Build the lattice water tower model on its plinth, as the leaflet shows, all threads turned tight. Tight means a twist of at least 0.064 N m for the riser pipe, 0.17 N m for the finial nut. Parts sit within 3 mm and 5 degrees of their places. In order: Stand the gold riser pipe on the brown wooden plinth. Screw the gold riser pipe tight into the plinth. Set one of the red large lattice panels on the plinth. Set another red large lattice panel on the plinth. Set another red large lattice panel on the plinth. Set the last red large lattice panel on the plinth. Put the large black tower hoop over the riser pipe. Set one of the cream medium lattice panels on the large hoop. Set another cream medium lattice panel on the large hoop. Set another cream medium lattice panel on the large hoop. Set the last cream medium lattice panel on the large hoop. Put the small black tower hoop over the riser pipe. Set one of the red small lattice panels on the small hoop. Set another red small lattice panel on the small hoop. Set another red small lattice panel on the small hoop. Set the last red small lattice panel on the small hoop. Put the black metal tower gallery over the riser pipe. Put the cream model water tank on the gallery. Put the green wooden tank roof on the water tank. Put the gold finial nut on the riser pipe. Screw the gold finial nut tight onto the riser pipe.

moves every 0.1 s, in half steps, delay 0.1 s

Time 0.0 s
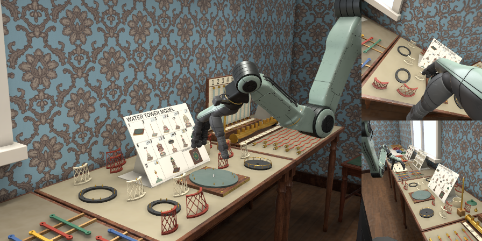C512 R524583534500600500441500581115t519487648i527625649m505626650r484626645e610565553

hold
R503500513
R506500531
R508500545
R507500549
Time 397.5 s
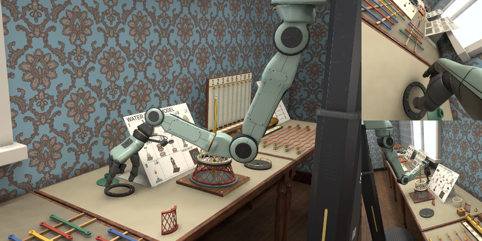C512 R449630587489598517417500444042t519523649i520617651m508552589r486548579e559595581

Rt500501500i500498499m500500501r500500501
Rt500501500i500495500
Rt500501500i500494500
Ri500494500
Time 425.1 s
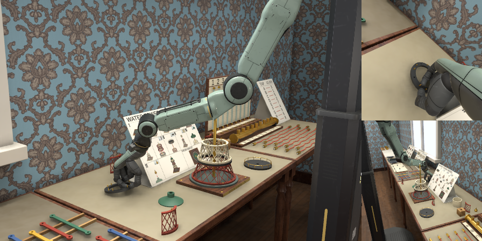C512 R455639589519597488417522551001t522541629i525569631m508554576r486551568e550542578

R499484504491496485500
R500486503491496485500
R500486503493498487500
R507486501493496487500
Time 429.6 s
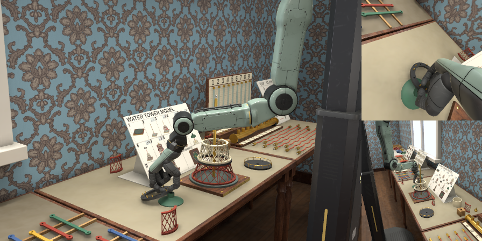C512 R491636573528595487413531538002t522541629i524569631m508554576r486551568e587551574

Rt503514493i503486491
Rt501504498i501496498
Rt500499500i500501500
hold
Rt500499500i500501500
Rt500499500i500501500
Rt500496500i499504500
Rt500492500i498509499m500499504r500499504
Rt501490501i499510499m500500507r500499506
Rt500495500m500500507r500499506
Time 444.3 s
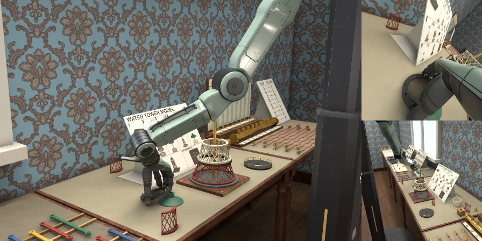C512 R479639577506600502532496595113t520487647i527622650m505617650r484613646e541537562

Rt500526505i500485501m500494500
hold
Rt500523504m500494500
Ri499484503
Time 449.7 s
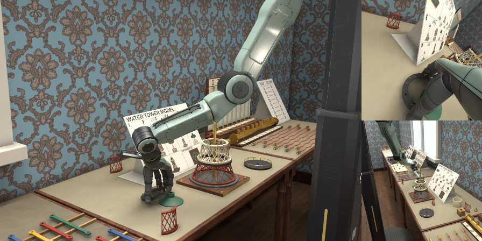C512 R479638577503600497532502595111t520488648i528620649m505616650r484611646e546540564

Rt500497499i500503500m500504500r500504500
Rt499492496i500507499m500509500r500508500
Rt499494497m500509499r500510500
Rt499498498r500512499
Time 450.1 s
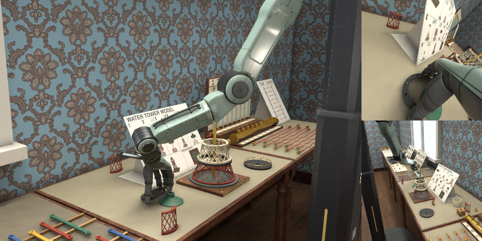C512 R479639577503600497532502595115t520485646i528625649m505621651r484617646e546540564

Rt500502501
Ri499499500m500501499
Rt501503502
hold
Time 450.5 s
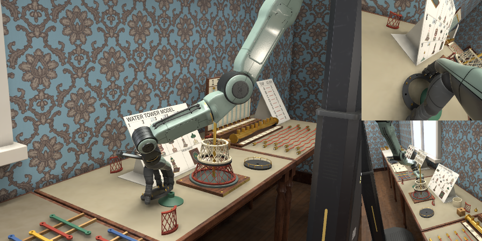C512 R479639577503600497532502595115t520483645i528628648m505627649r484628645e546540564

Rt500501501
Rt499499499i500502499m500502499r500502499
Rt499494497i500505497m500506497r500505497
Rt500495497i500506497m500506497r500505496
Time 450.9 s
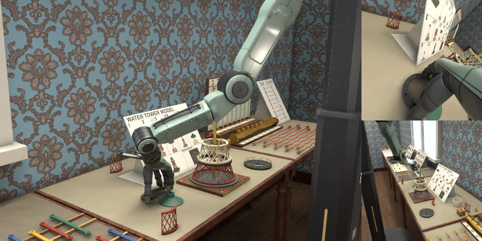C512 R479639577503600497532502595115t520484646i527627648m505628649r484629645e546540564

hold
Ri500502499
Rt501499499
Rt503499499
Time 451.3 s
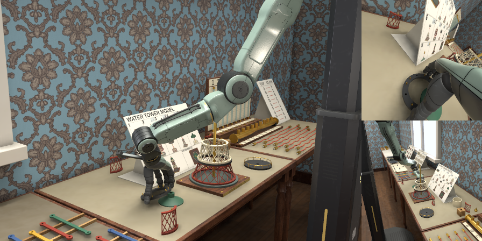C512 R479639577503600497532502595115t520479644i527633645m505634646r484634641e546540564

Rt499499499
hold
R502500501500494500500t498500500
R503502500500488500500
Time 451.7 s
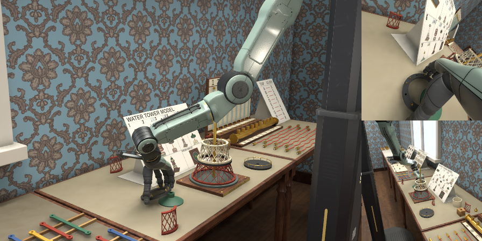C512 R479639577503600497532502595115t520479643i527633645m505634646r484634641e546540564

R501502498502486501500
R500502500502484501500
R500502500502482501500
R501502498502482501500
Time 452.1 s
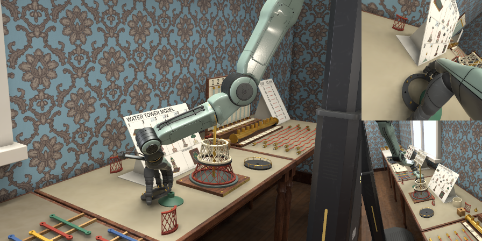C512 R480639577503600498522501598115t520479643i527633645m505634646r484634641e550541564

R501502498502482501500
R502504501500484500500
R500502500500486500500
R502502501502490501500
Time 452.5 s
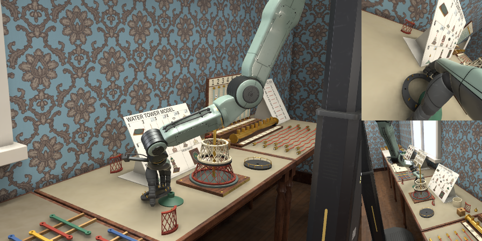C512 R480640577503600499508501600115t520479643i527633645m505634646r484634641e555544565

R502502501502494501500
R500500500
hold
hold
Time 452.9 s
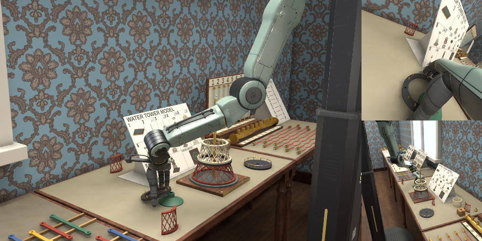C512 R480640577503600500503500600115t520479643i527633645m505634646r484634641e557544565

Rt500504502i500495502m500496502r500498502
R500500500t500508504i500492504m500492504r500494504
Rt500510505i500490505m500489504r500491504
Rt500511504i500489503m500489502r500490503
Rt500498499i500489502m500489501r500489501
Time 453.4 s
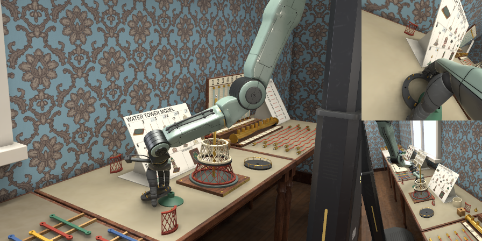C512 R480640577503600500503500600115t519485646i527626648m505627649r484628644e557544565

Ri500502499m500489500r500490501
Rm500494500r500490500
Rt500508502i500495501m500500501r500496500
Rt500516505i500487503m500499501
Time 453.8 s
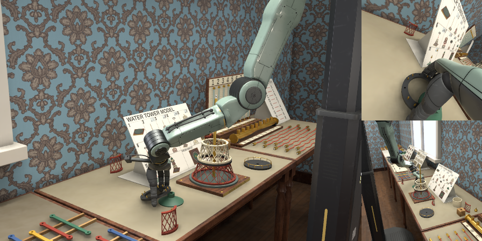C512 R480640578503600500503500600115t519483646i527625649m505616649r484615646e557544565

Rt500520505i500485503m500497501
hold
Rt501517504i499487502m501496500
Rm501495500
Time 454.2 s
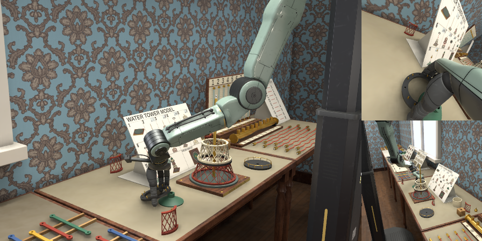C512 R480640577502600500503500600110t519490648i528620650m505616650r484614645e557544565

hold
hold
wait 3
R502498501t502518504m500497500
R502492501
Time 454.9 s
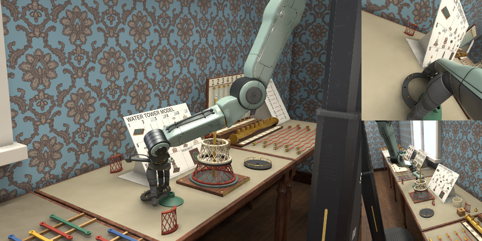C512 R480639577502600500503500600111t519488648i528620649m505616650r484614645e557544565

R499488502
R499484502
hold
R500494500
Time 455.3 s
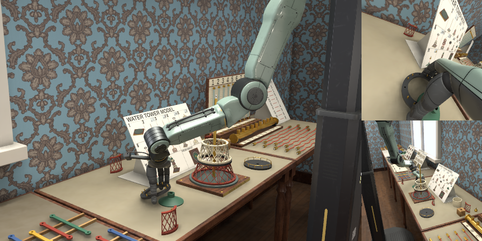C512 R480637578503600500503500600110t520490648i528621649m505617650r484614645e558545566

hold
Rt500515503i499486503m501495500
hold
hold
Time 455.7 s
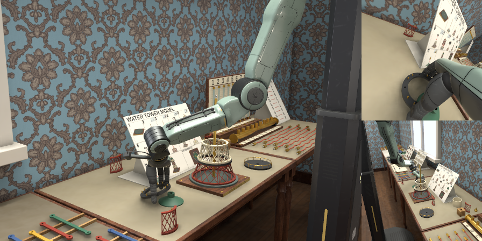C512 R480637577503600500503500600109t520490648i528621649m505616650r484614645e558545566

R503492500
R500486500
R500484500
R500484500
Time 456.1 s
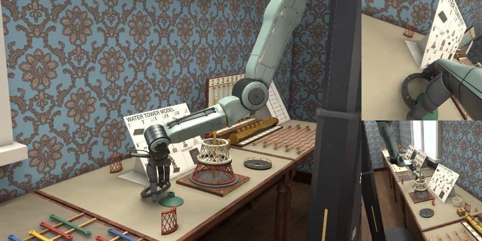C512 R480635577503600500503500600109t520490648i528621650m505616650r484614645e559545566

R500486500
R500484500
R500484500
R500486500
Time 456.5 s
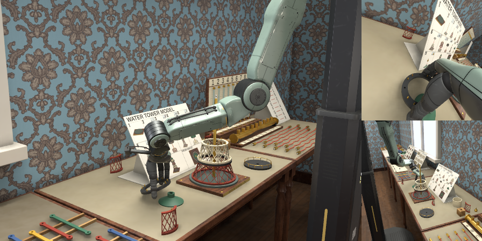C512 R480632577503600500503500600109t520490648i528621650m505616650r484614645e560546566

R500486500
R500486500
R500490500
hold
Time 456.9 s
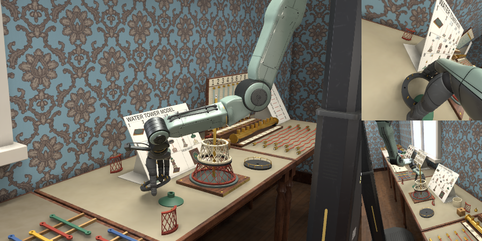C512 R480630577502600500503500600109t520490648i528621650m505616650r484614645e561546566

hold
R504484514
R507468526499498502500
R511456540499494504500
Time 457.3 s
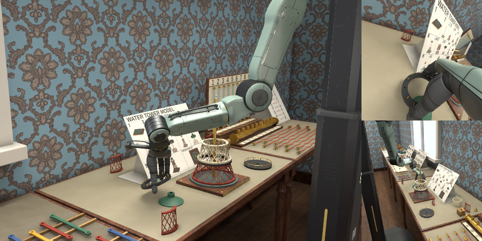C512 R480627579503600500503500600109t520490648i528620650m505616650r484614645e562546567

R517446549501490508500
R517440552501486511500
R516442551501484511500
R512450543501490508500
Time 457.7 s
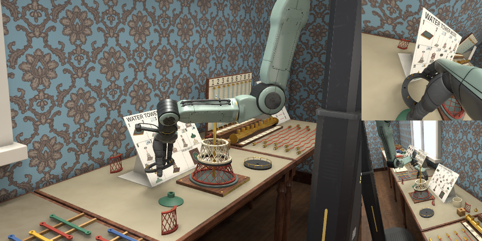C512 R483615590496600499493500600109t520490648i528620650m505616650r484614645e575549571

R508464532
R505480517t500514503i499485502
hold
R500498500
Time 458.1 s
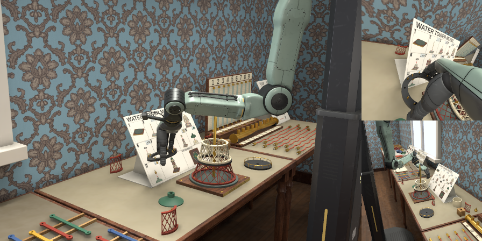C512 R485609596493600499491500600109t520490648i528620650m505616650r484614645e582550573

hold
hold
B494500500
B482500500
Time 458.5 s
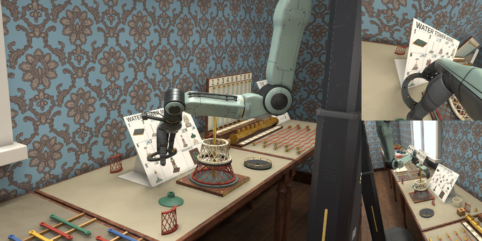C512 R485609596493600500491500600109t519489648i528619650m505616650r484614645e581550573

B470500500
B461500501
B453500501
B448500501
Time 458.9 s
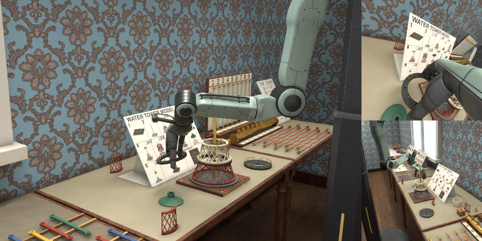C512 R496609587494600499491500600109t519489648i528619650m505616650r484614645e591550566

B446500501
B448500501
B452500501
B458500501
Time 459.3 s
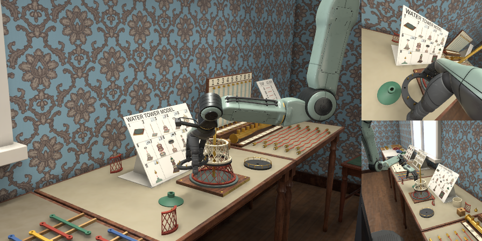C512 R515609572493600500490500600109t519489648i528619650m505616650r484614645e610550552

R499500502 B468500501
B479500500
B491500500
hold
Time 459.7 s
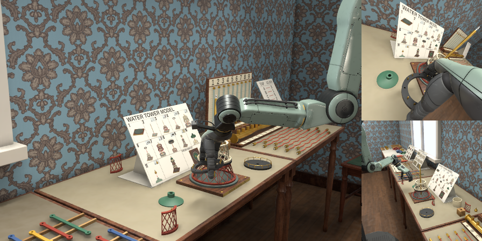C512 R526609564493600500490499600109t519489648i528619650m505616650r484614645e622550543

hold
hold
hold
hold
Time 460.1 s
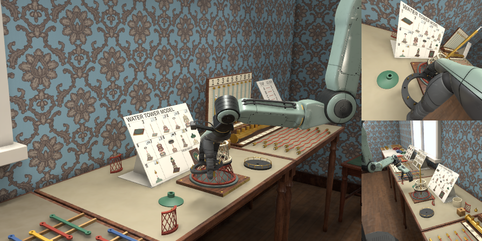C512 R525609565494600499490500600109t519489648i528619650m505616650r484614645e622550543

hold
hold
R500482510
R501462518
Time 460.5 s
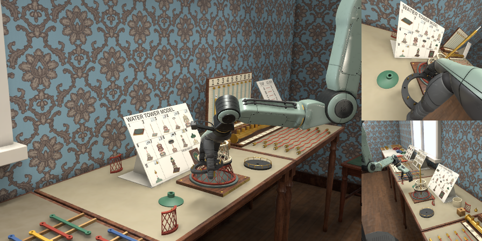C512 R525609565494600499490500599109t519489648i528619650m505615650r484614645e622550543

R500444526t501514503
R498432532500496503500
R495426535501490506500
R497426536502486507500
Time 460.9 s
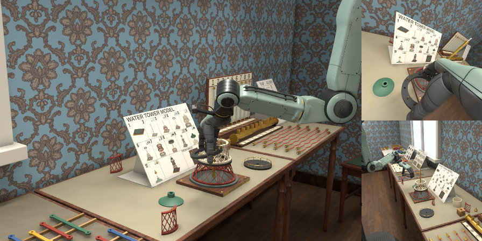C512 R524596571492600499488500599109t520489648i528619650m505615650r484614645e622550543

R498424537501482508500
R498424537500480513500
R500424538500480516500
R503426541502480514500
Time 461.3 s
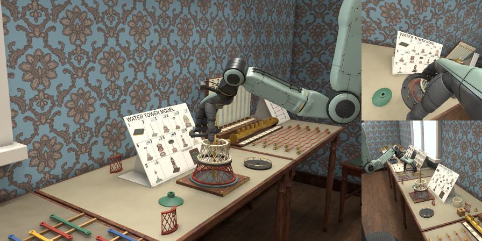C512 R523579579484599497474498596109t520489648i528619650m505615650r484614645e626551544

R506428543500482513500
R506430546499484514500
R510432549499486514500
R514436553500490513500
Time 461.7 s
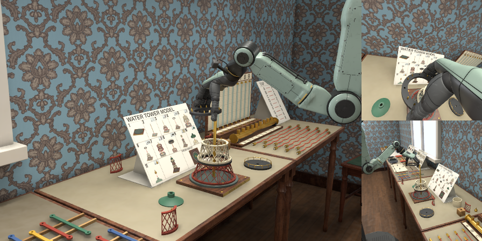C512 R524563589474596494461496592109t520489648i528619650m505615650r484614645e628551545

R518440558501494511500
R522446562501496508500
R529456567
R533468568500500500500
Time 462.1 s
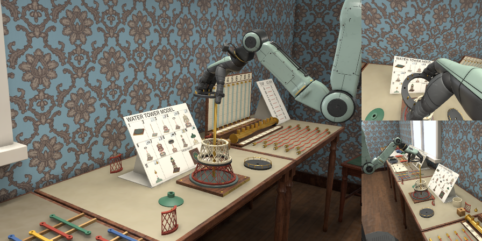C512 R528552601468594492456493590109t520489648i528619650m505615650r484614645e626551547

R539480567
R541490564
R534498550
R525508536
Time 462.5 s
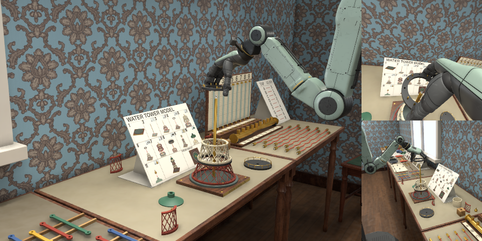C512 R537548617468594491456493589109t520489648i528619650m505615650r484614645e623550551

R513524518
R505538504
R501556498
R500572497
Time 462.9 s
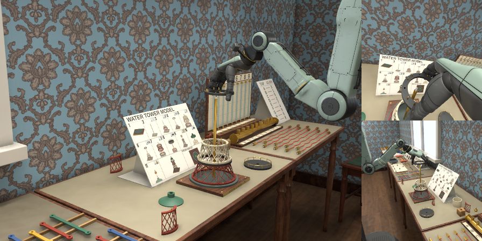C512 R539553621468594492456493590109t520489648i528619650m505615650r484614645e626550550

R501578498
R500580500
R500582500
R501578498
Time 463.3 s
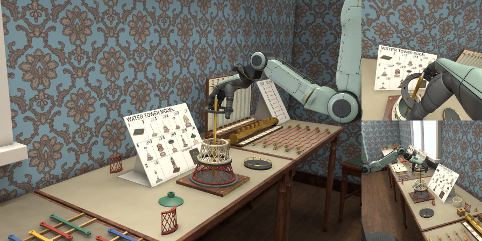C512 R539572621468594492456493590109t520489648i528619650m505615650r484614645e632551544

R500568497
R495556496
R492552494
R491548495
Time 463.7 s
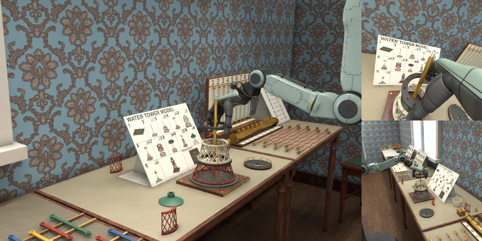C512 R538587620468594492456493590109t520489648i528619650m505615650r484614645e635551541

R491542495
R493532497
R497516497
R501502498
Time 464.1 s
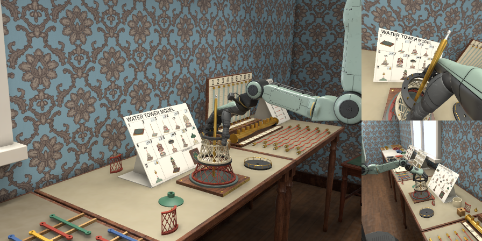C512 R537596619468594492456493590109t520489648i528619650m505615650r484614645e635551540

hold
hold
R499506502
R499514502502502501500
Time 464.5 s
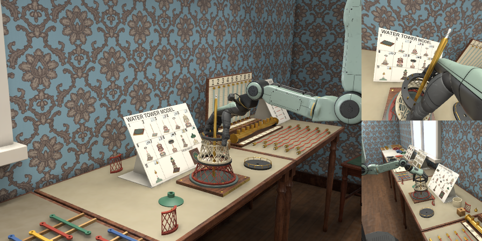C512 R537597619468594492456493590109t520489648i528619650m505615650r484614645e636551540

R500510500
R501502498
R500498500
hold
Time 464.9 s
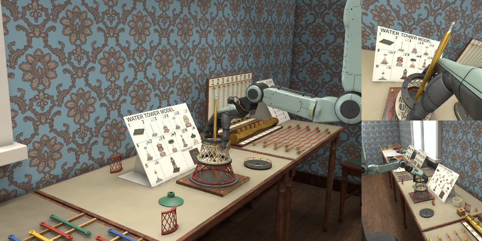C512 R537599619467594493457492590109t520489648i528619650m505615650r484614645e636551540

Rt501514503i498486502m500504500
Ri499491502m500507500
Rm500508499
Rt500513503m500504499
Rt500511503i500488502m500498500
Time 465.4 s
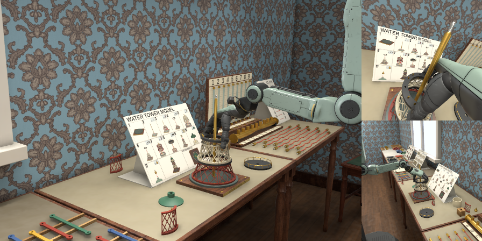C512 R536599619467594493457492590111t520490648i527621649m505621650r484614645e636551540

Rm500496500
hold
hold
hold
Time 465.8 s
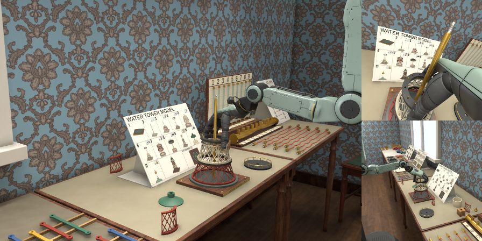C512 R536599619467594493457492590113t519489648i527621649m505620649r484614645e636551540

hold
R501496498498500499500
R500496497497498497500
R498502499
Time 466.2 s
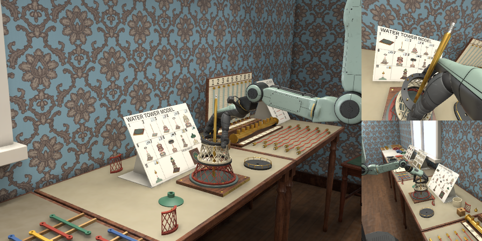C512 R536599619468594492457493590111t519490648i527620649m505619649r484614645e636551540

R500510500498500499500
R500514500
R501518498
R501516498
